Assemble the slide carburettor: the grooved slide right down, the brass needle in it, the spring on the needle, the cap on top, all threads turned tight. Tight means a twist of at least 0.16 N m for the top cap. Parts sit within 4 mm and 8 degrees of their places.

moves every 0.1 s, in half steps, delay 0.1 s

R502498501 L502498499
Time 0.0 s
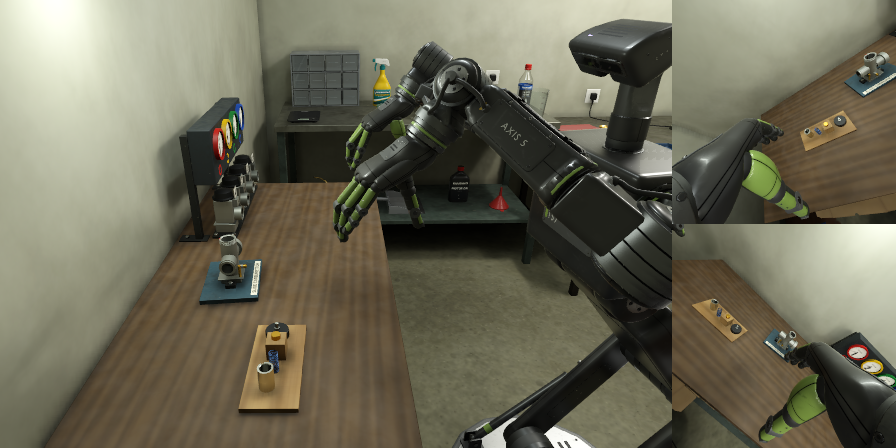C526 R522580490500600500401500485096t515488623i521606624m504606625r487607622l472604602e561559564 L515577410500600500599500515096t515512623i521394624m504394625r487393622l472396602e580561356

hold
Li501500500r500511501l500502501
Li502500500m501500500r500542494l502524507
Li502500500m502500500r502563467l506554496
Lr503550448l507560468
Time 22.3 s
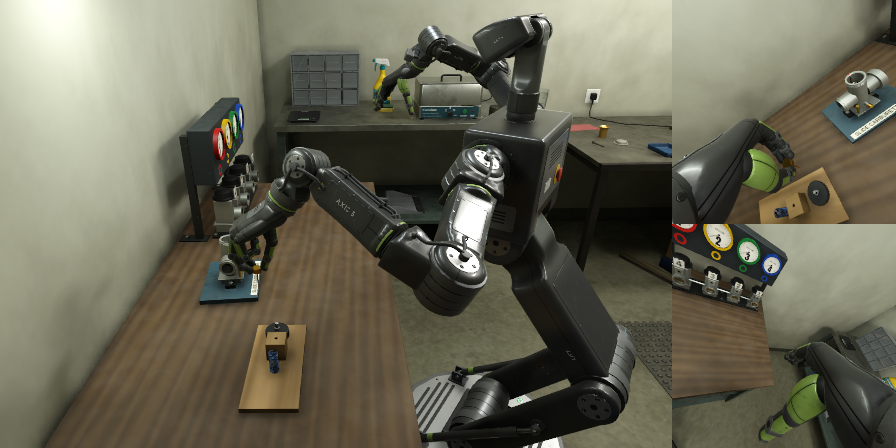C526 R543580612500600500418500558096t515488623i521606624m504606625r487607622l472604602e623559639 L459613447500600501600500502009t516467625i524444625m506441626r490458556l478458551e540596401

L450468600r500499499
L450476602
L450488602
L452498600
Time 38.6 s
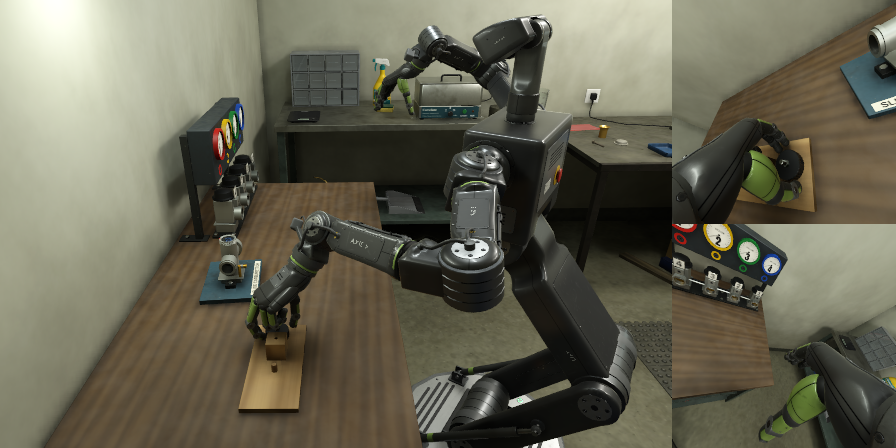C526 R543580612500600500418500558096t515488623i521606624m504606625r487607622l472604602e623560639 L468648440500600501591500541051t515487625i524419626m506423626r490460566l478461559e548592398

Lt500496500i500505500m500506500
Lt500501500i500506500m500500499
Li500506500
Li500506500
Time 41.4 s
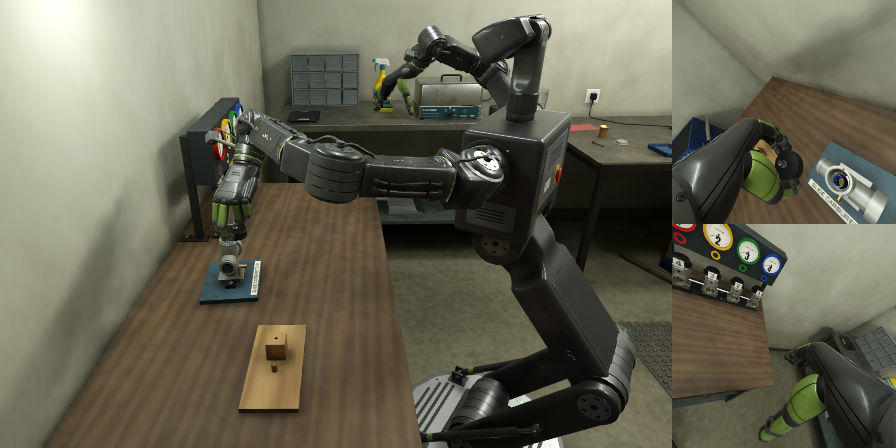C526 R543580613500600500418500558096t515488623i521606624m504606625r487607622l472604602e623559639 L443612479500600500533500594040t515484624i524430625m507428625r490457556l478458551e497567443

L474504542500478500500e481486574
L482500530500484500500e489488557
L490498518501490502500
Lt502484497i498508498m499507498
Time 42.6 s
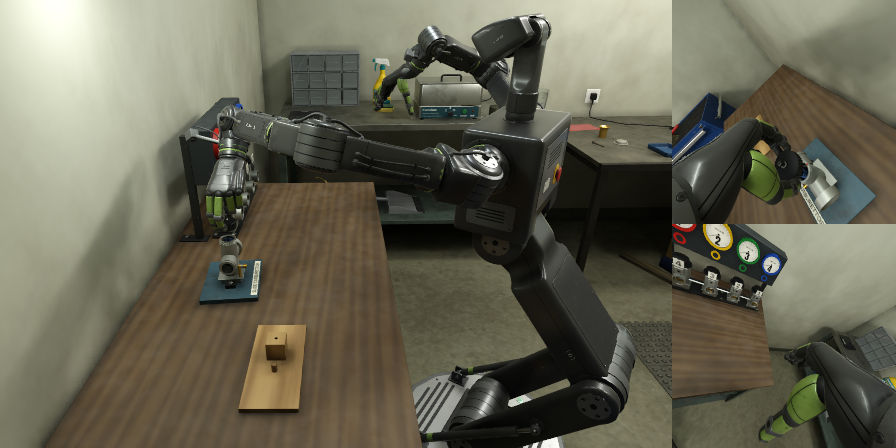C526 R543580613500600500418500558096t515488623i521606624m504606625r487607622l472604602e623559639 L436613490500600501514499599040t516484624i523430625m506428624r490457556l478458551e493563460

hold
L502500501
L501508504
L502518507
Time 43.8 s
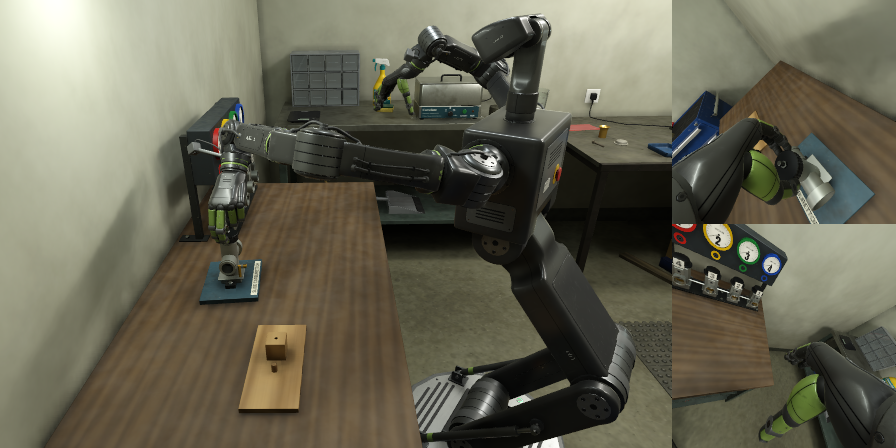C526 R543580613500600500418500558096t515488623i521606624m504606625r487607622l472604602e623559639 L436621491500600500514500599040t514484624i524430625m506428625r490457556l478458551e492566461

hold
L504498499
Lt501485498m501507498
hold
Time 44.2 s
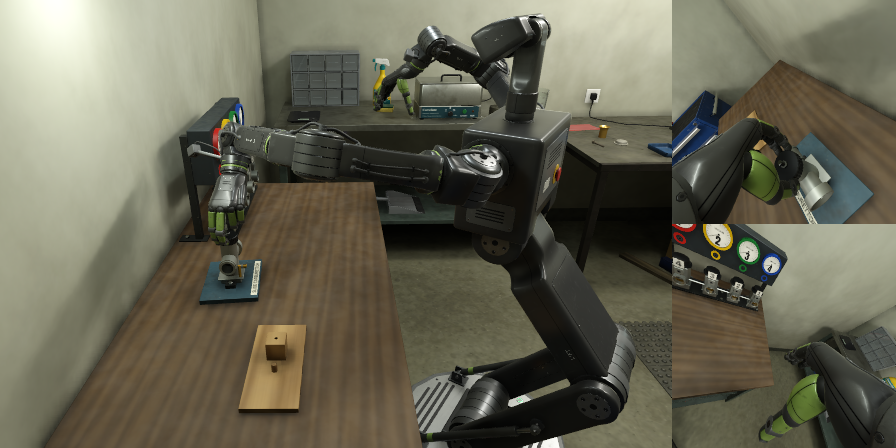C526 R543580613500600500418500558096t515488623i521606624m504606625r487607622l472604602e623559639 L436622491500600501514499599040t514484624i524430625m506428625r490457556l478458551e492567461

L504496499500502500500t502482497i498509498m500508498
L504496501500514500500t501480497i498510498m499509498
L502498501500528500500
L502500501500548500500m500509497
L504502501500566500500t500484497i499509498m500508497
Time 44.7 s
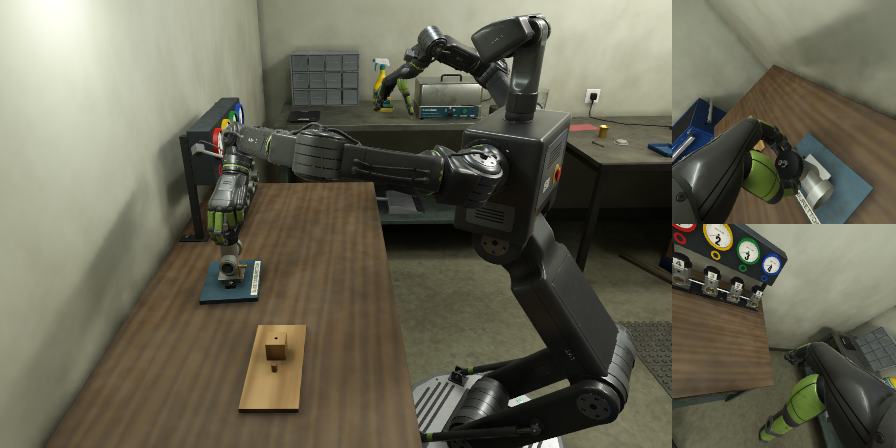C526 R543580613500600500418500558096t515488623i521606624m504606625r487607622l472604602e623559639 L436622491500600501525499597040t516484624i524430626m506428625r490457556l478458551e492567458

L504504499500580500500t500486498i499508498m500507498
L504502501501590498500t500483497i498509498m500508498
L504502501501594498500t500481496i498510497
L504502501500594500500t499481496m500509497
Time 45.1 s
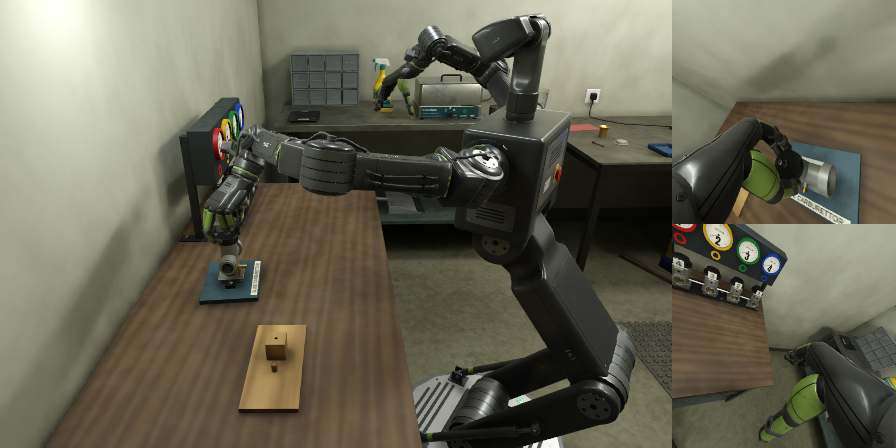C526 R543580613500600500418500558096t515488623i521606624m504606625r487607622l472604602e623559639 L436622492500600501574500567040t516484624i524429626m506428625r490457556l478458551e496568444

L504502499500594500500
L506502500501594498500
L506502500501594498500
L507502498501594498500
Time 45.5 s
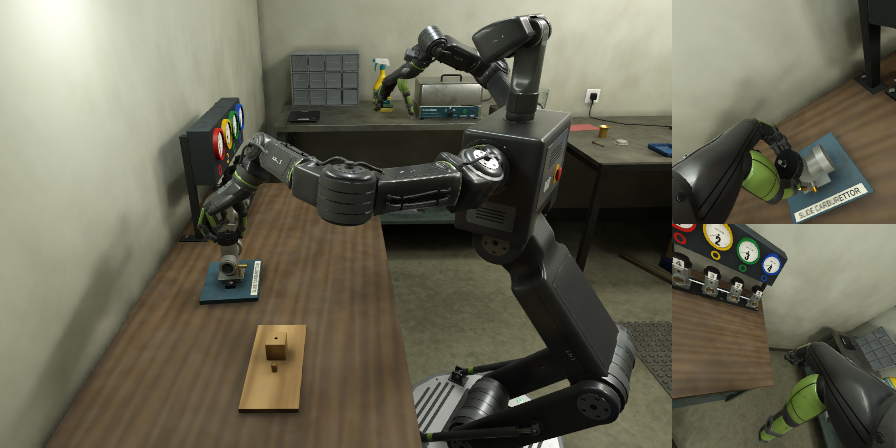C526 R543580613500600500418500558096t515488623i521606624m504606625r487607622l472604602e623559639 L436622492500600500600500503040t516483624i524429625m506428624r490457556l478458551e504575429

L505502497502594499500
L505502497502592499500
L506502495500590500500
L504502495501590498500
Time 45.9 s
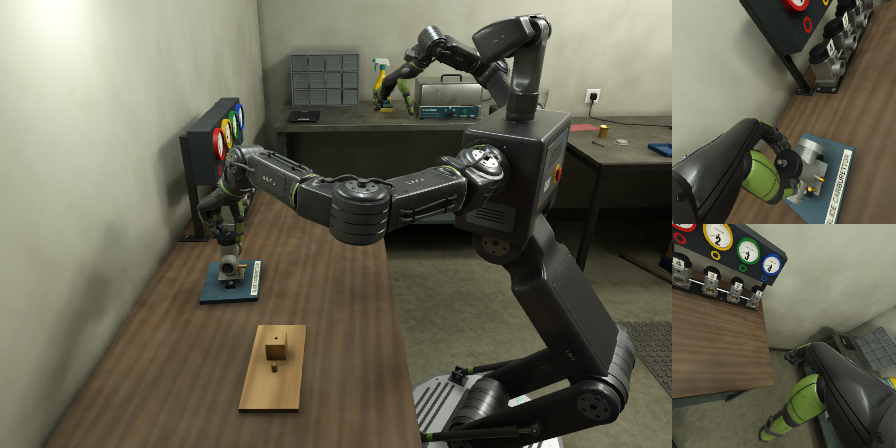C526 R543580613500600500418500558096t515488623i521606624m504606625r487607622l472604602e623559639 L436622492500600500577500436039t516483624i524429625m506427624r490457556l478458551e508579423

L504504495501592498500
L504502495501594498500
L504502495501594498500
L503502497501592498500
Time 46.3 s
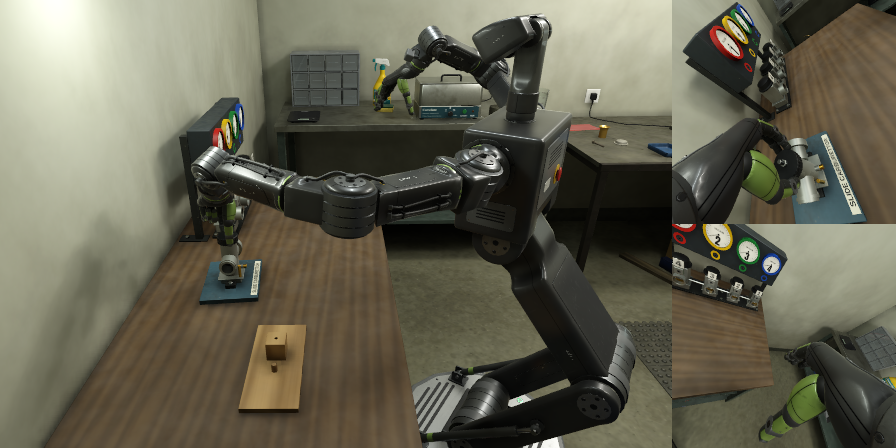C526 R543580613500600500418500558096t515488623i521606624m504606625r487607622l472604602e623559639 L437622492500600500519500402039t515482624i524429625m506427624r490457556l478458551e502578430

L503502497501588498500
L503502497501580498500
L503502497498568499500
L503500497498550499500
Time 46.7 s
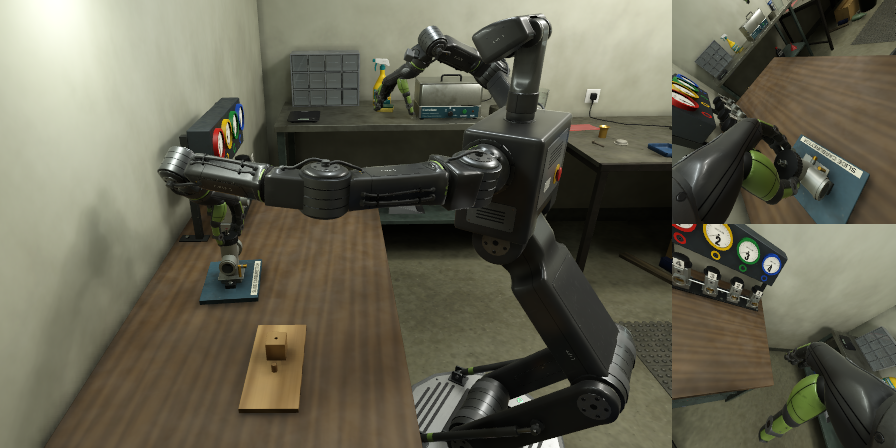C526 R543580613500600500418500558096t515488623i521606624m504606625r487607622l472604602e623559639 L437622492500600501455501411039t515483624i524429625m506427624r490457556l478458551e493579449

hold
L502502499498506499500
hold
hold
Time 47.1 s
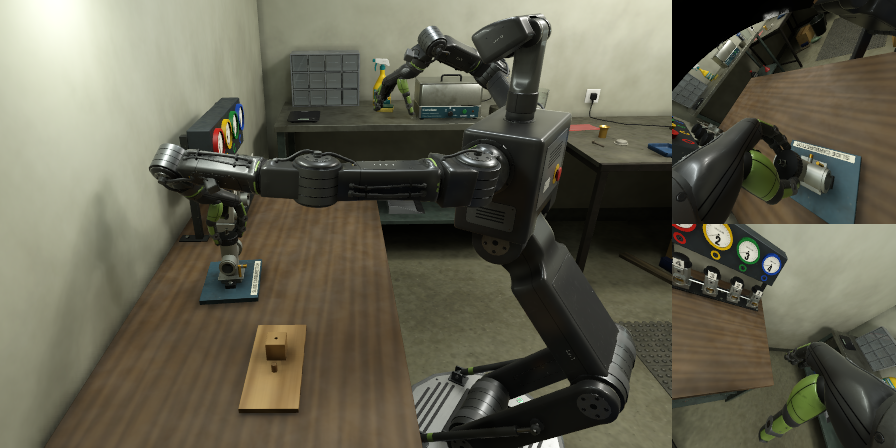C526 R543580613500600500418500558096t515488623i521606624m504606625r487607622l472604602e623559639 L437623492500600501436500423039t515483624i524429625m506427624r490457556l478458551e490579460

L501500498501496498500t499490499i499506499m500506499
L500500500500492500500t500499500i500501500m500501500
L498500501498480499500t500502500i500498500m500498500
L498500501498466499500t500504500i500496500m500496500
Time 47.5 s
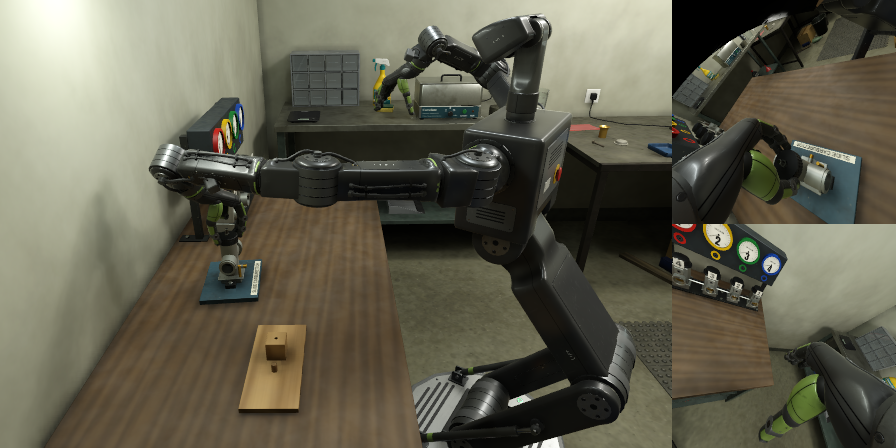C526 R543580613500600500418500558096t515488623i521606624m504606625r487607622l472604602e623559639 L437622492500600501437501422041t515483624i524428625m506427625r490457556l478458551e490579459

L498502499500448500500t500505500i499493500m500495500r500501502l500501501
L500498500502432501500t500503500i499493500m500495500r500502504l500501504e535498406
L502496499502418501500t500501500i500496500r500503505l500501503
L504496499500410500500t500499500r500501506l501501505
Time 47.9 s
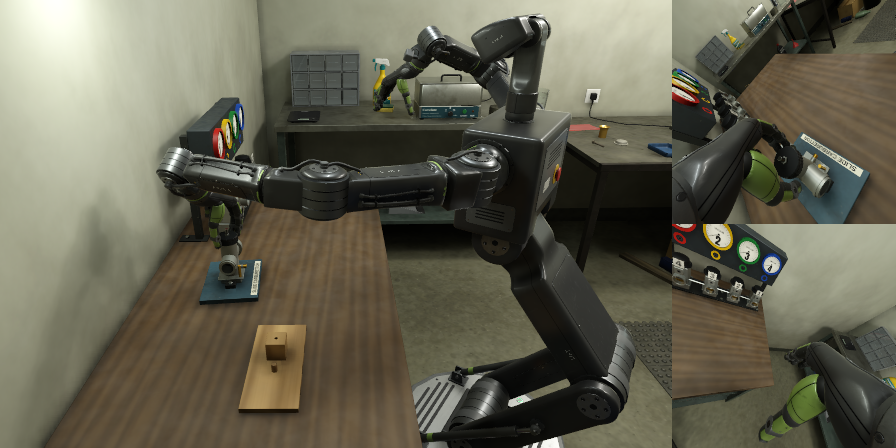C526 R543580613500600500418500558096t515488623i521606624m504606625r487607622l472604602e623559639 L436623492500600500470500405052t515488624i523421625m506421625r490458558l478459552e494579445

L504496501499408502500
L504496501501410502500r500499503l500500503
L504496501501412502500r500500502l500500502
L504496501502414501500
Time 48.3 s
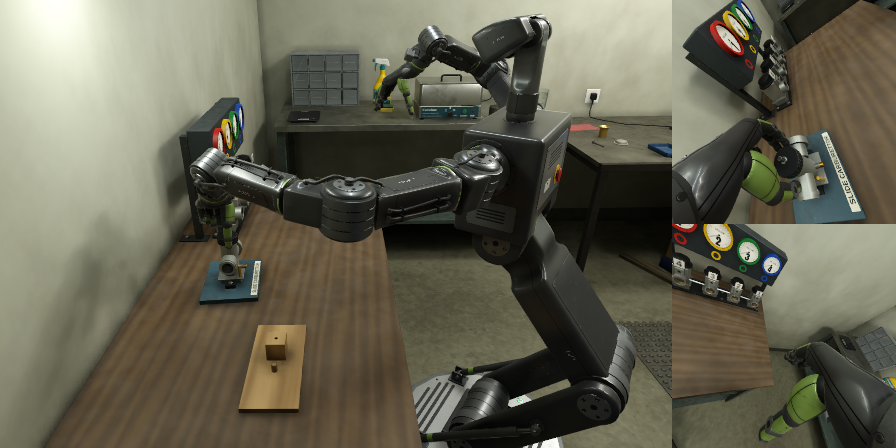C526 R543580612500600500418500558096t515488623i521606624m504606625r487607622l472604602e623559639 L436623491500600500545500410052t515487624i524420625m506420625r490459564l478460558e506580425

L504496501502416501500r500501501
L502496501500416500500r500501501l501501501e506492495
L502496501500416500500
L502496501499412502500
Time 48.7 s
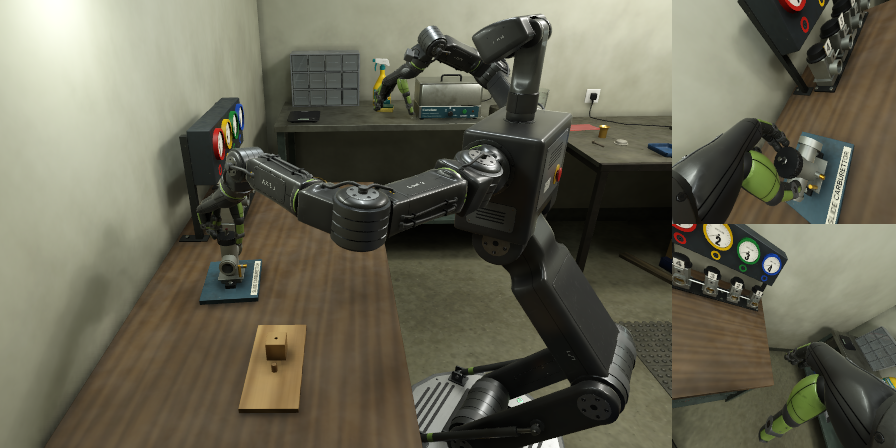C526 R543580612500600500418500558096t515488623i521606624m504606625r487607622l472604602e623559639 L436623491501600500585500448052t515487624i524420625m506420625r490460565l478461559e508580422

L502498501500406500500
L502496501500400500500e463474553
L502496501498396501500
L502496501498394501500
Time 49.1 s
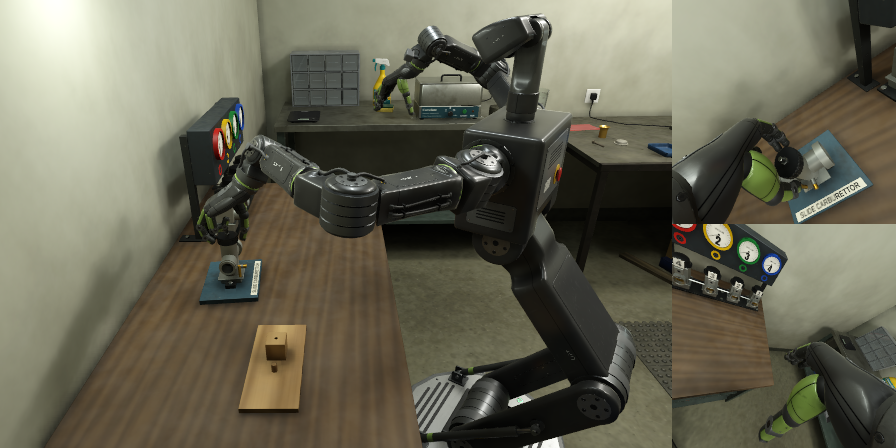C526 R543580612500600500418500558096t515488623i521606624m504606625r487607622l472604602e623559639 L436623491501600501599499515052t515487624i524420625m506420625r490460566l479461559e503577430

L502496501498394499500e458478588
L502496499498394499500
L504496499500394500500e467488594
L506498502500402500500e476478591
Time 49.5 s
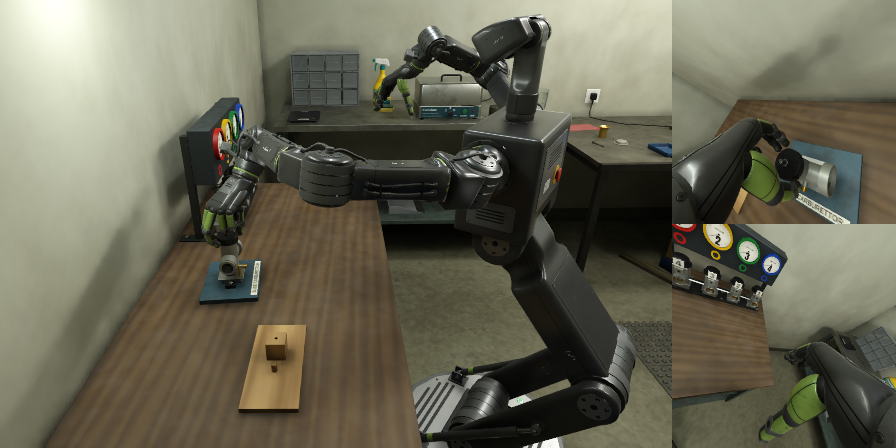C526 R543580613500600500418500558096t515488623i521606624m504606625r487607622l472604602e623560639 L436623491500600501558500581052t515487624i524420625m506420625r490460566l479461559e494572448

L504496501498410499500e484480587
L502494501500420500500e489490576
L504498499500430500500e492494567
L502498499499456502500
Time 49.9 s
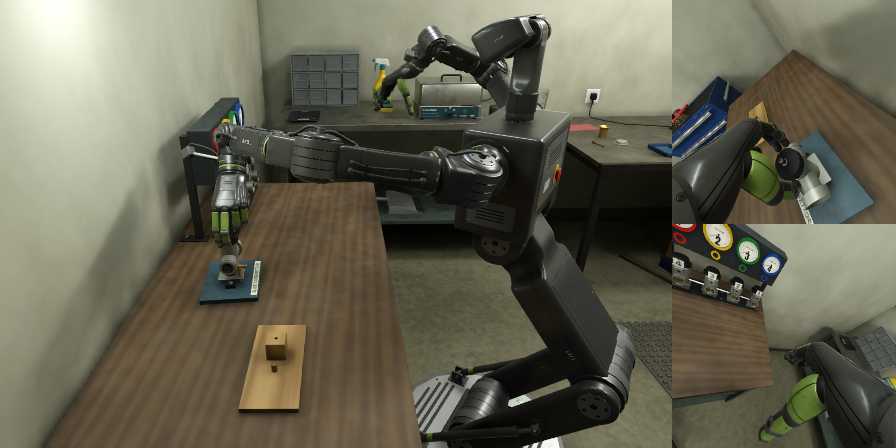C526 R543580613500600500418500558096t515488623i521606624m504606625r487607622l472604602e623560639 L437623492500600501492499600052t515487624i524420625m506420625r490460566l479461559e490569466

L502496499499484502500
L502498499
hold
Lt500496500i500504500m500503500
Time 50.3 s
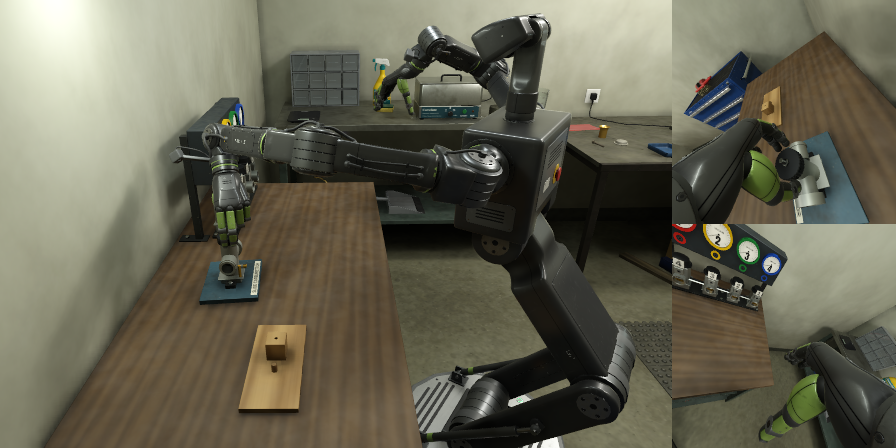C526 R543580613500600500418500558096t515488623i521606624m504606625r487607622l472604602e623559639 L437623491500600500472500596052t515487624i524420625m506420625r490460566l479461559e490569471

Lt500495500i500505500m500504500
Lt500495500i500505500m500504500
L502496501500502500500t500501500i500505500m500504500
L502496499500506500500t500501500i500505500m500504501
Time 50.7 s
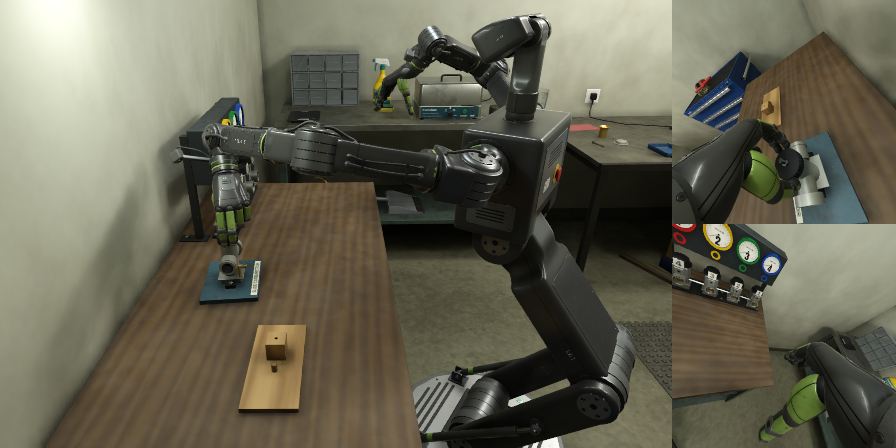C526 R543580613500600500418500558096t515488623i521606624m504606625r487607622l472604602e623559639 L436623492500600500473500596045t515484624i524424625m506423625r490460566l479461559e490569471

L502498499500514500500i499500500m500504501
L502498499500522500500i500499500m500505500
L502498501500542500500t500496500i500502500m500501500e506486473
L502498501500566500500t500489499i500507499m500504498r500499498l500499499
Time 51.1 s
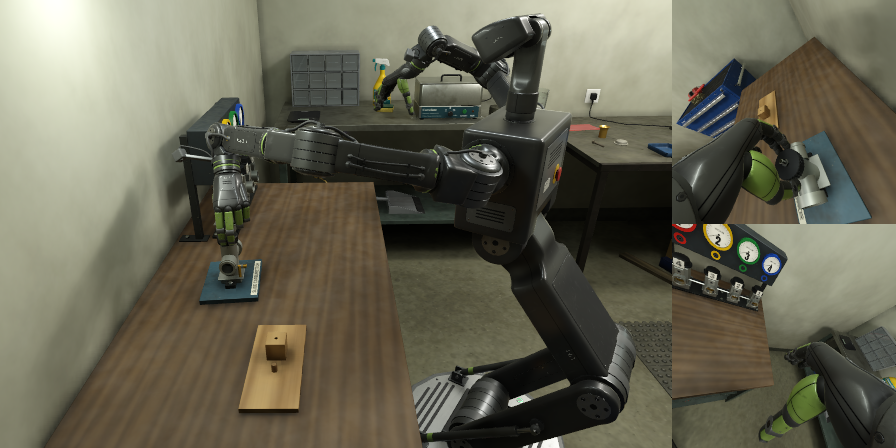C526 R543580613500600500418500558096t515488623i521606624m504606625r487607622l472604602e623559639 L437623491500600500482500598044t515485624i523426625m506427626r490460566l479461559e490568468

L501498498501586498500t501482497i499510498m500508497r500500497l500500497
L501498498501600498500t501480496i499511498m500510497r500500497e523488417
L502498499502606501500t501479496i499512498m500510497r500500497l501500497
L504500499502608499500i499511498r500500497
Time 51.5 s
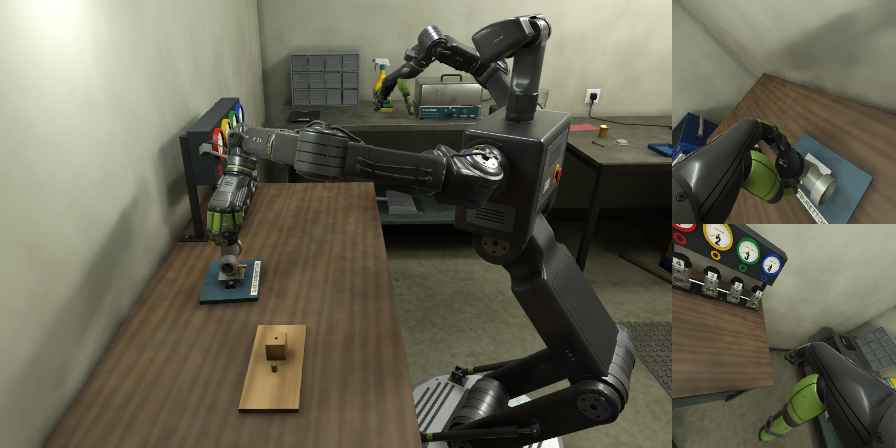C526 R543580613500600500418500558096t515488623i521606624m504606625r487607622l472604602e623559639 L436623491500600500543500590040t516483624i524428625m506428625r490460563l479461557e494565454

L502500501501608498500t500482497i499510498m500509498r500500497l501499498
L502500501500608500500t500480496i498511498r500500497l500500498
L504500499500606500500l500500498
L504500499501604498500m500510497r500499497l500500498
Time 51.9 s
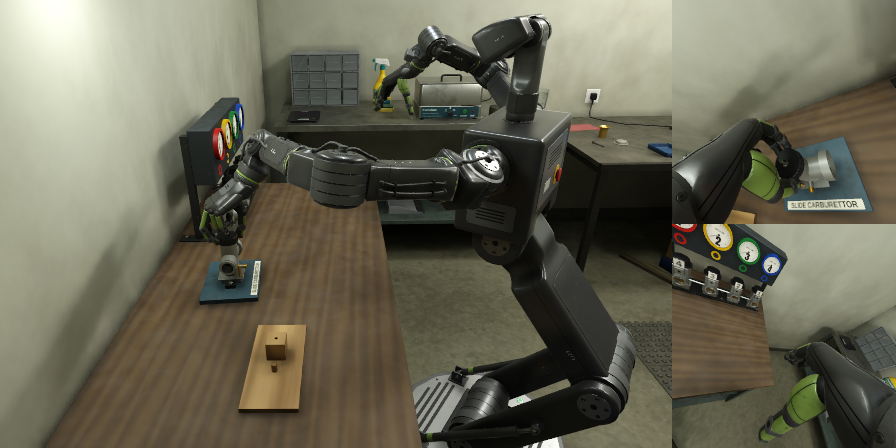C526 R543580612500600500418500558096t515488623i521606624m504606625r487607622l472604602e623559639 L436623491500600500596500529039t516482624i524428625m506428625r490460560l479460554e502570433

L504500499501598498500l500499498
L504502499501588498500
L502502499501584498500
L502502499501582498500i499512497r499499499l500499499
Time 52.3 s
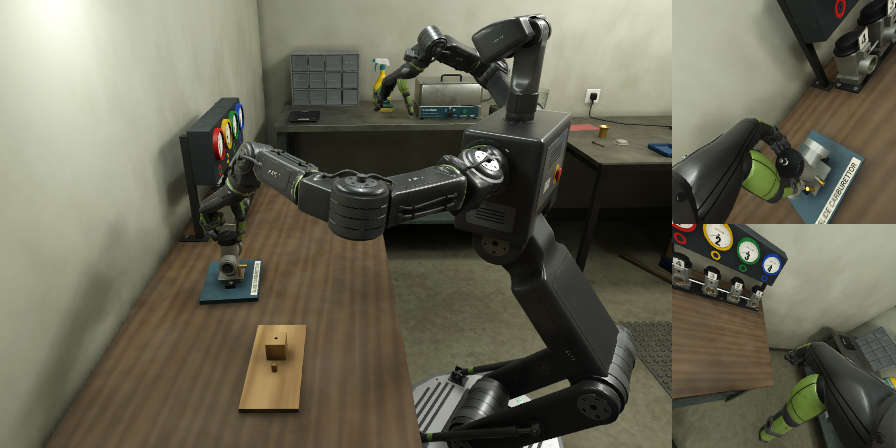C526 R543580612500600500418500558096t515488623i521606624m504606625r487607622l472604602e623559639 L436622492500600500586500450039t516482624i524427626m506428625r490459557l479460552e508578423

L502502499501580498500
L502502499501580498500
L502502499501582496500r500498499
L502502499499588496500
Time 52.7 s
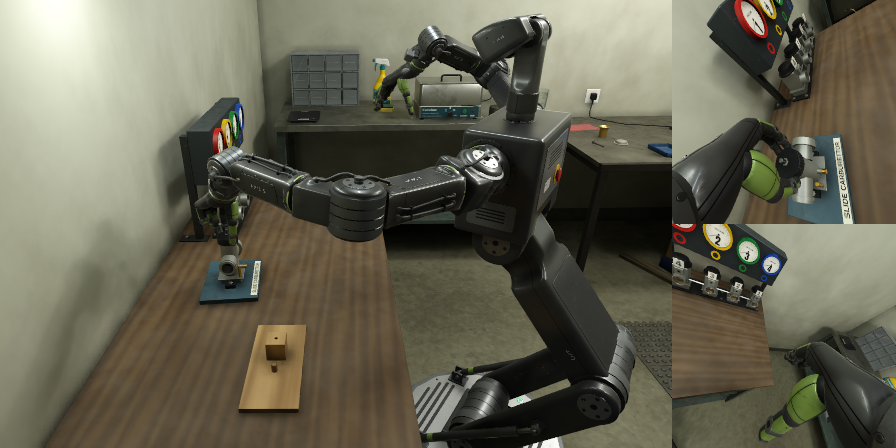C526 R543580613500600500418500558096t515488623i521606624m504606625r487607622l472604602e623559639 L436622492499600500548501412039t516482624i524427625m506428625r490458556l478459551e506578425

L504502499499596498500
L504502499501596498500
L502500499501590496500
L504500499499578496500
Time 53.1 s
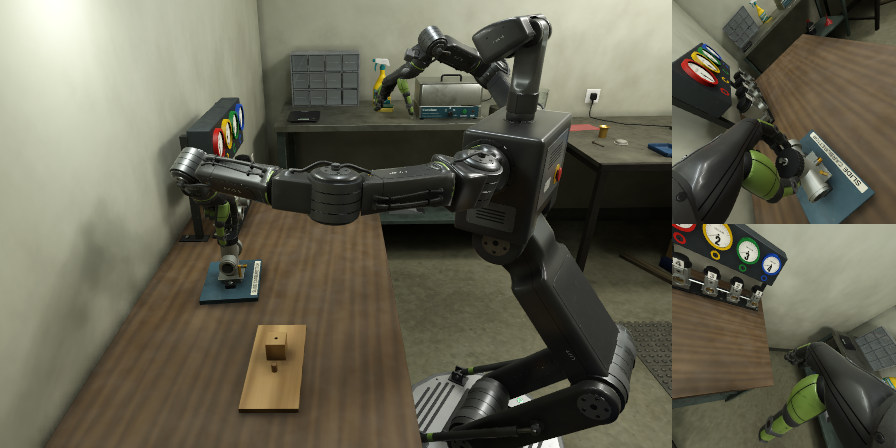C526 R543580613500600500418500558096t515488623i521606624m504606625r487607622l472604602e623559639 L436622492499600501473500404039t516482624i525427625m506428625r490457555l478459551e494578446

L504500499499566498500
L504498499499544498500
L505500497499518498500
Lt498481496
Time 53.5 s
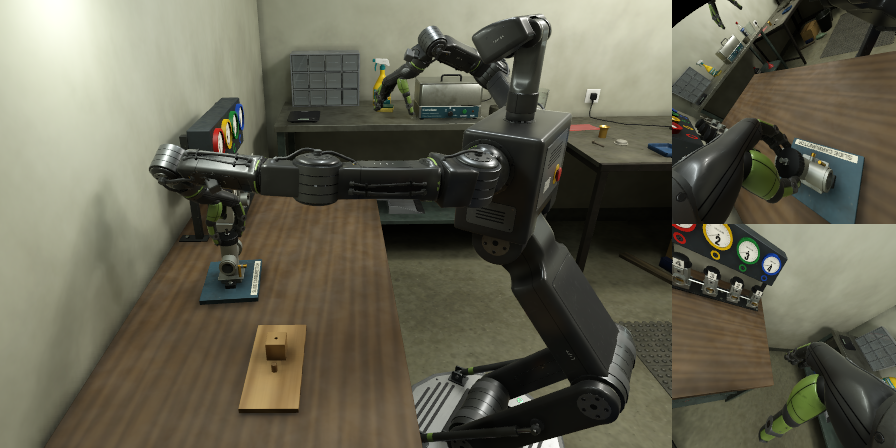C526 R543580613500600500418500558096t515488623i521606624m504606625r487607622l472604602e623559639 L436623492499600501437500422039t517482624i525427625m506428625r490457555l478459551e490578461

hold
L502498499500500500500
hold
hold
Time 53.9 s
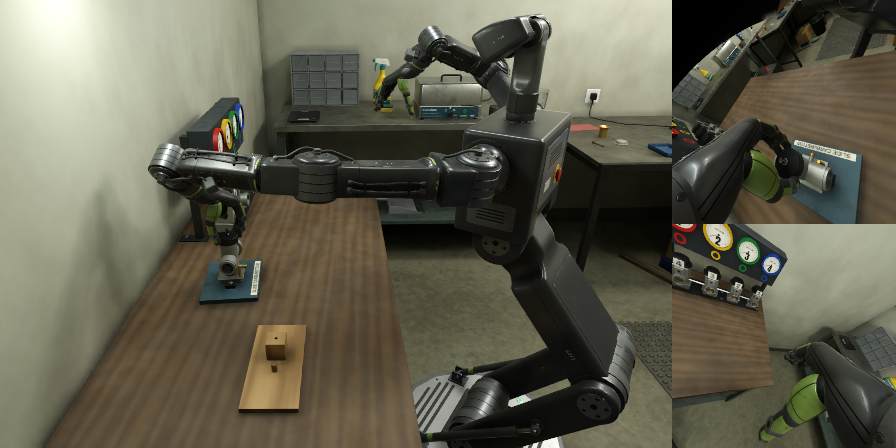C526 R543580613500600500418500558096t515488623i521606624m504606625r487607622l472604602e623559639 L436623492499600501436500424039t515481624i525427625m506428625r490457555l478459551e489578462

hold
hold
L502498499499496498500t500489498i499507499m500506498
L502500499499492498500t500499500i500501500m500501500
L502500499499480498500t500502500i500498500m500498500
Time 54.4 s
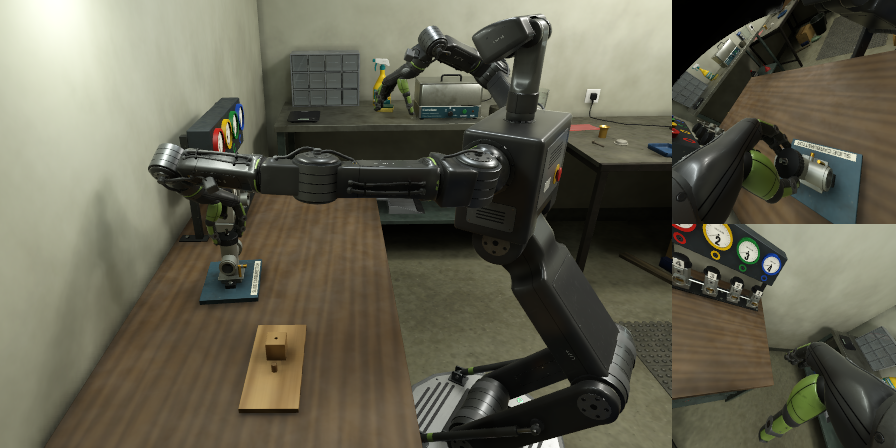C526 R543580613500600500418500558096t515488623i521606624m504606625r487607622l472604602e623559639 L436623492499600501437500423040t515482624i525426625m506427625r490457555l478459551e490578462

L502500499498466499500t500504500i500496500m500497500
L502500499500448500500t500506500i499494500m500493500r500501502l500501501
L504498499501432498500t500504500i499495500m500494500r500502504l500501503
L506498502501420498500i499497500r500503505l501502506
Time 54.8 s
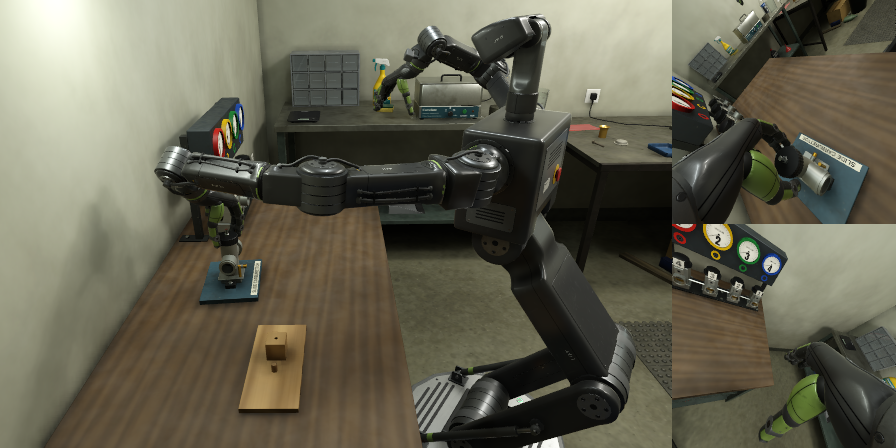C526 R543580613500600500418500558096t515488623i521606624m504606625r487607622l472604602e623559639 L436623491499600500463499407051t515487624i524421626m506421626r490458557l478459551e493578450

L506498502502412501500m500499500r500501506l501501505e547498410
L504496501502408501500t500499500m501501500r500501503
L506496502502406501500i500501500r500500502l500500502
L503496503502410501500r500500502l500500502
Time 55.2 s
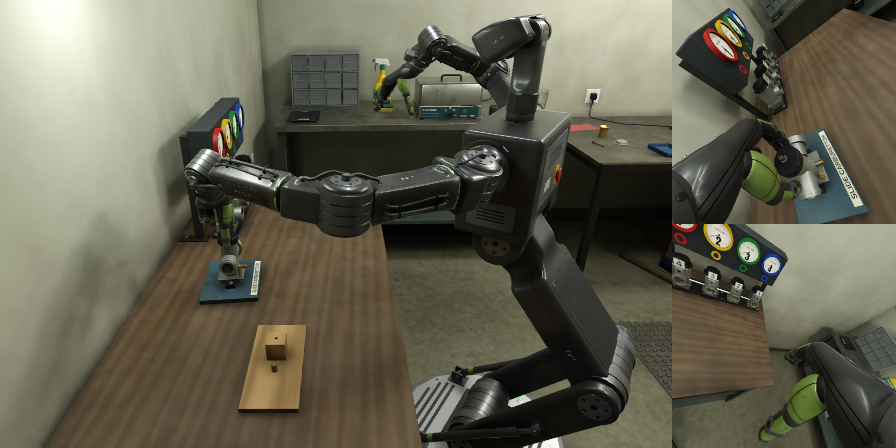C526 R543580612500600500418500558096t515488623i521606624m504606625r487607622l472604602e623560639 L436623491500600499529499404053t515487624i524419626m506419626r490460562l479461557e502579430

L503496503502416501500r500500502
L503496503500418500500r500500502l500500502
L502498501500416500500r500500502
L502498501500414500500
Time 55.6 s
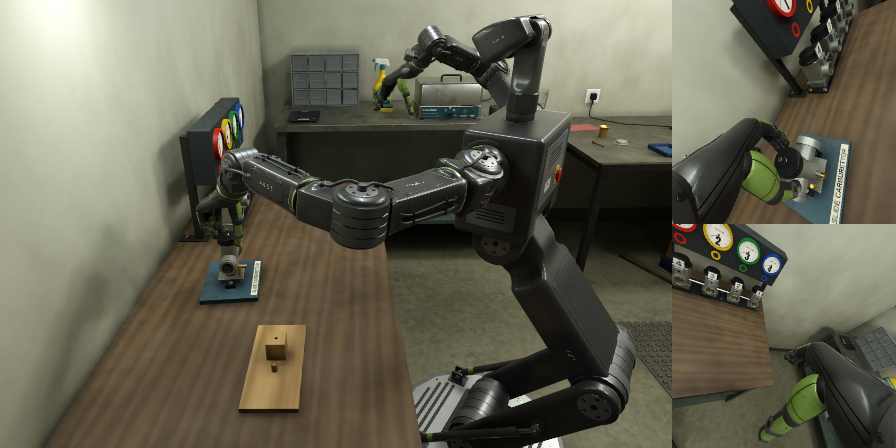C526 R543580612500600500418500558096t515488623i521606624m504606625r487607622l472604602e623560639 L436623491501600500580500441052t515487624i524420626m507420626r490460565l478461559e508580423

L502496501499410502500l501500500e483484522
L502496501499406502500
L502496501499400502500
L502496501498396499500e458468569
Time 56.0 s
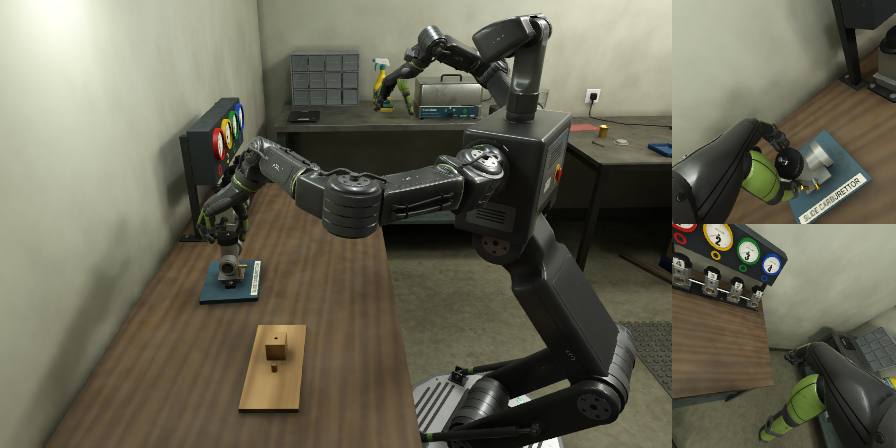C526 R543580612500600500418500558096t515488623i521606624m504606625r487607622l472604602e623559639 L436623491500600501600500506052t515487624i524420626m507420626r490460566l479461560e505577427

L502496501498394499500
L502494499498394499500
L504498499498394499500
L504498501498396499500e466492596
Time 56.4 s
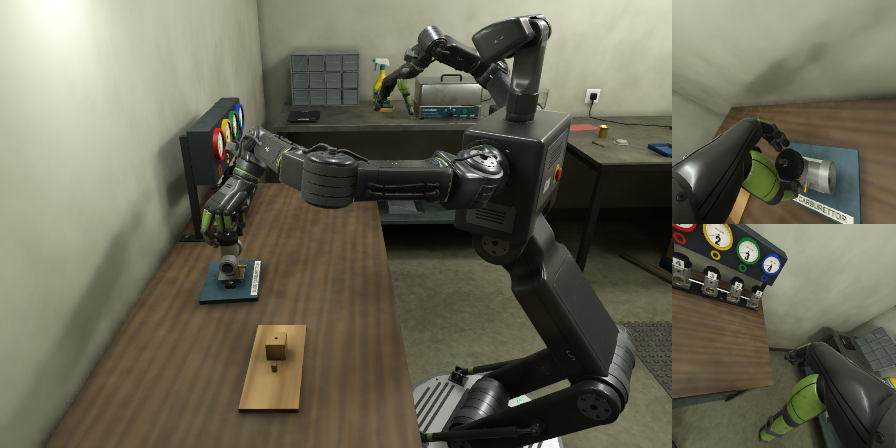C526 R543580613500600500418500558096t515488623i521606624m504606625r487607622l472604602e623560639 L436623491500600501566499575052t515487624i524420626m507420626r490460566l479461560e496572443

L504498501498400499500e475484595
L504496499500404500500e483478591
L504494499499416502500
L502496501499430502500e494496567
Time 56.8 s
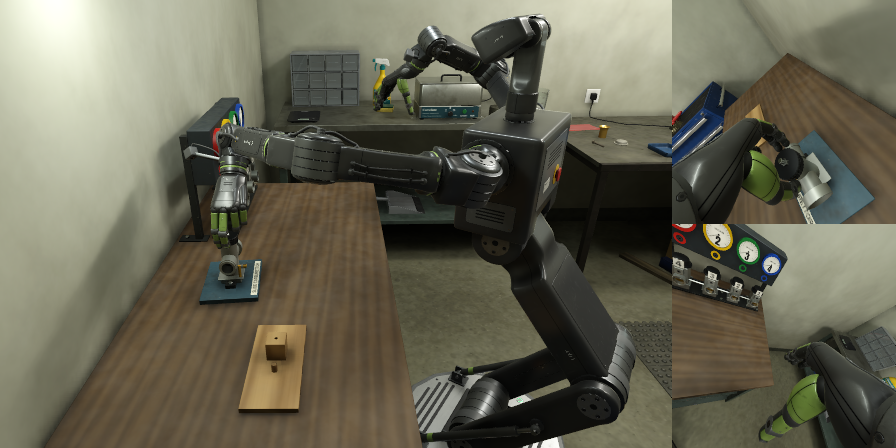C526 R543580613500600500418500558096t515488623i521606624m504606625r487607622l472604602e623559639 L436623491500600501497499600052t515487624i524420626m507420626r490460566l479461560e491569463

L502498501500460500500
hold
hold
hold
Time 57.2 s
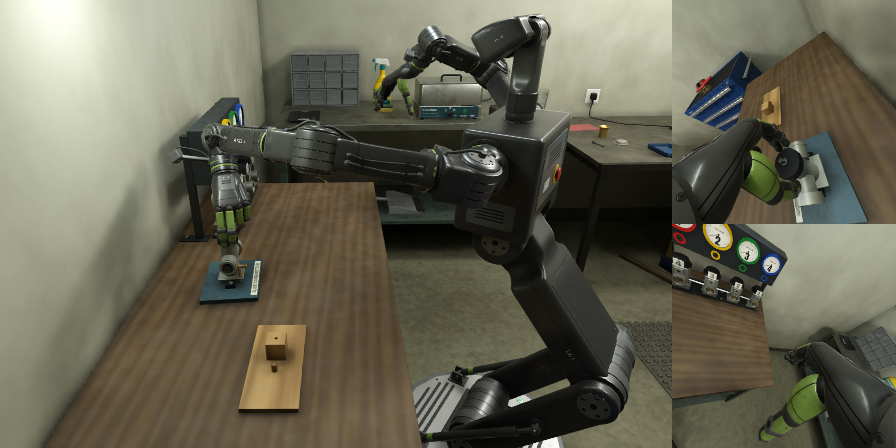C526 R543580613500600500418500558096t515488623i521606624m504606625r487607622l472604602e623559639 L436623492500600500472500596052t515487624i524420626m507420626r490460566l479461560e490568471

L502498499
Lt500495500i500505500m500506500
hold
L502498499500502500500t500495500i500505500m500506500
L502498499500504500500t500501500i500506500m500506500
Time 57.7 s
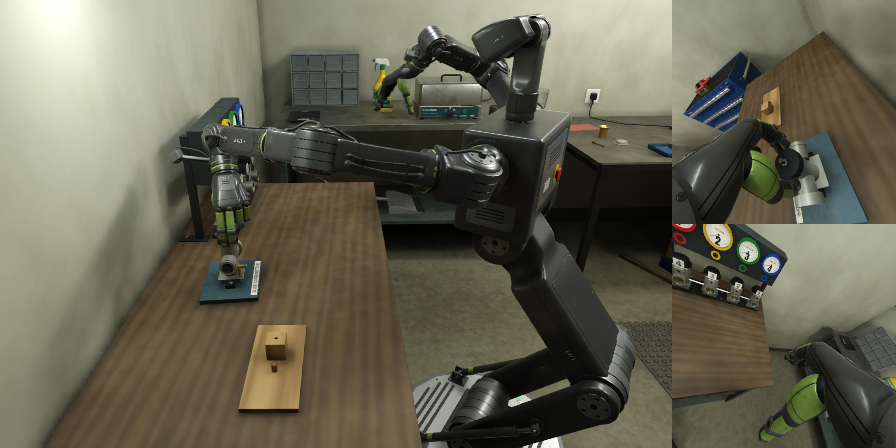C526 R543580613500600500418500558096t515488623i521606624m504606625r487607622l472604602e623559639 L436623492500600500473500596045t515484624i524424626m507424626r490460566l479461560e490568471

L502498499500510500500i500506500m500501500
L502498499500518500500t500496500i500502500m500502499
L502498499500536500500t500486498i499504499m499505498r500500498l500500498
L502498499500560500500t501479496i499507498m499509497r500500497
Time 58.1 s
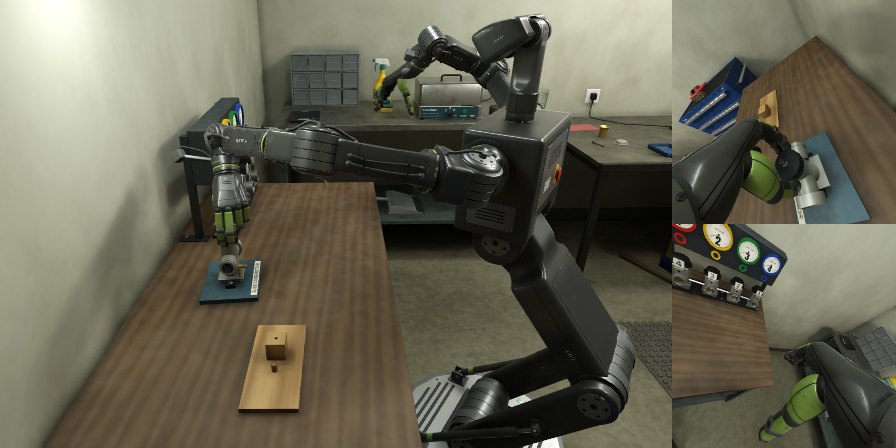C526 R543580612500600500418500558096t515488623i521606624m504606625r487607622l472604602e623559639 L436623491500600500480500598043t515485625i524427626m507426626r490460566l479461560e490568469

L502498499500580500500t501478495i499509497m500509497r500500497l501500497e516482436
L503498497500596500500t501478496i499511498m500511497r500500497
L501498496501604498500r500500497l501500498e527494412
L501498498501608498500r500500497l500500498
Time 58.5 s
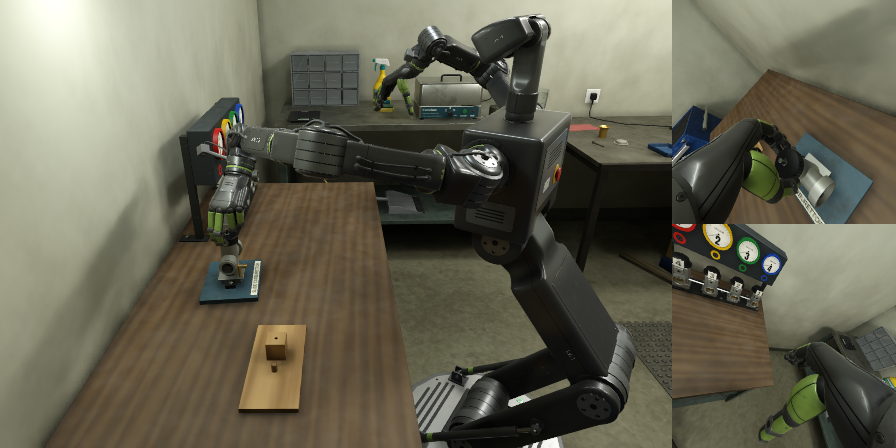C526 R543580613500600500418500558096t515488623i521606624m504606625r487607622l472604602e623559639 L436623492500600500538500593040t516482624i524427625m506427625r490460562l479461557e493565455

L502500499501608498500t500478495m500509497r500500497l500500498
L502500499502608499500
L502500499502606499500t499478495r500499497l500499498
L502500499500604500500
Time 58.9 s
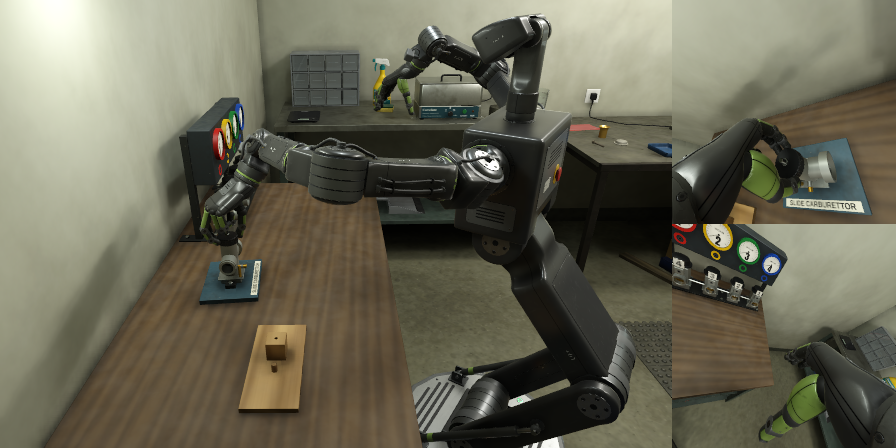C526 R543580613500600500418500558096t515488623i521606624m504606625r487607622l472604602e623559639 L436623491501600500594499535040t516482624i524427626m506428625r490460559l479461554e501569435

L502502499500600500500
L502502499502592499500r499499499l500499498
L503502497502584499500
L503502497501582498500
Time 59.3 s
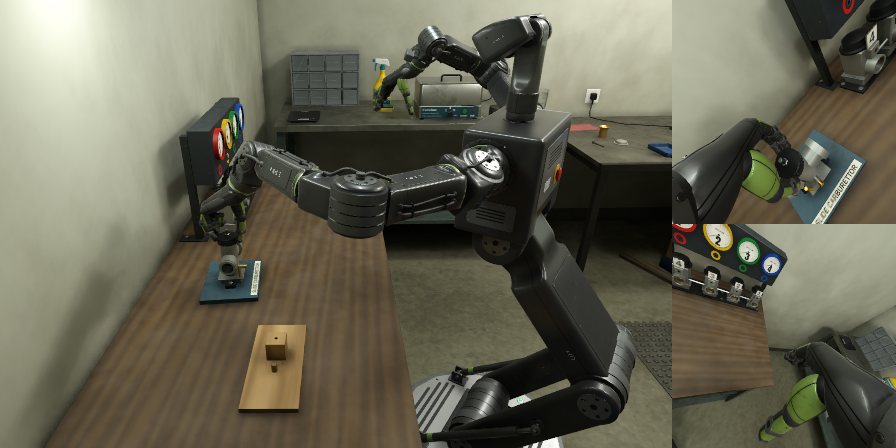C526 R543580612500600500418500558096t515488623i521606624m504606625r487607622l472604602e623559639 L436623492500600500592500461040t516482624i524427626m506427625r490459557l479459552e508577423

L503502497501580498500t499480495m500511497r500499499
L501502498501580498500
L501502498501582498500
L502502499499586498500e459504552
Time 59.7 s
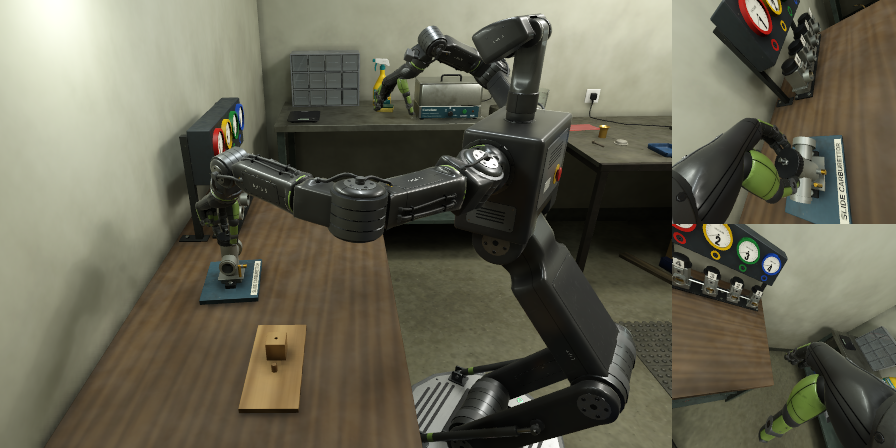C526 R543580613500600500418500558096t515488623i521606624m504606625r487607622l472604602e623559639 L436623492499600500552500415040t515482624i524427626m506427625r490458556l478459551e507578425

L502502499499594498500
L502502499501596496500
L502500499501592496500
L502500499499582498500
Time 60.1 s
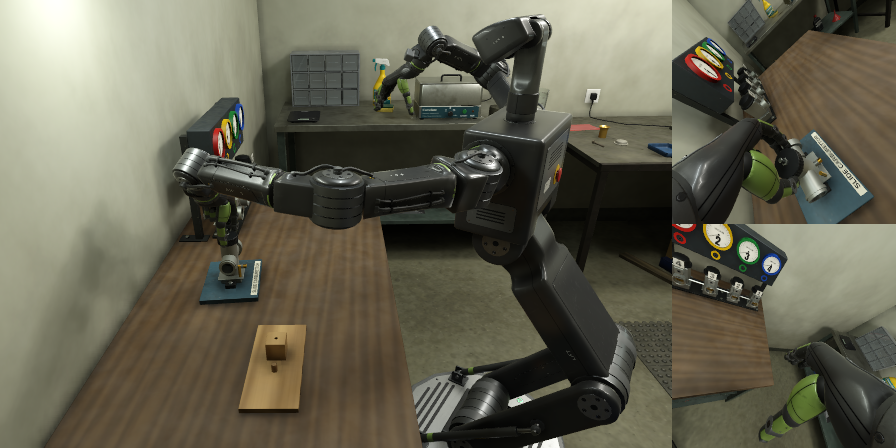C526 R543580613500600500418500558096t515488623i521606624m504606625r487607622l472604602e623560639 L436623492499600501486500401040t515481624i524426626m507427625r490458556l478459551e497578439

L502500499499568498500
L502500499499552498500
L502500499498526499500
hold
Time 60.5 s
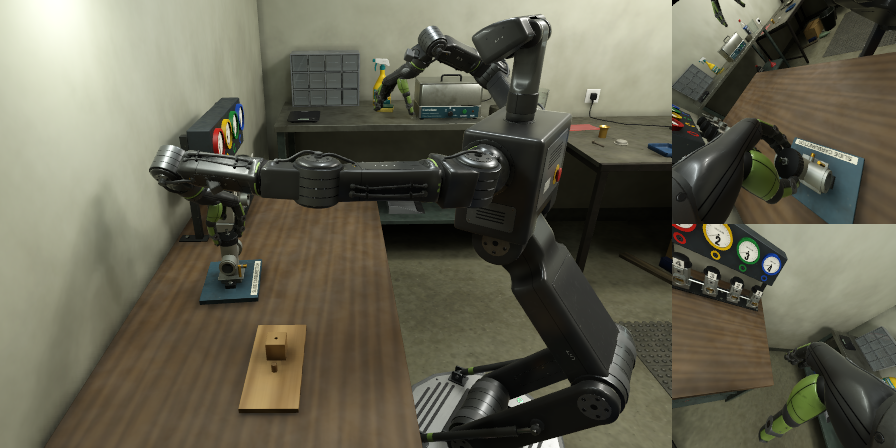C526 R543580613500600500418500558096t515488623i521606624m504606625r487607622l472604602e623560639 L436623492500600501438501421040t515481624i524426626m507427625r490458556l478459551e490579461

hold
Lt500488498i499507498m500507498
L502500499499492498500t500498500i500501500m500501500
L502500499498480499500t500502500i500498500m500498500
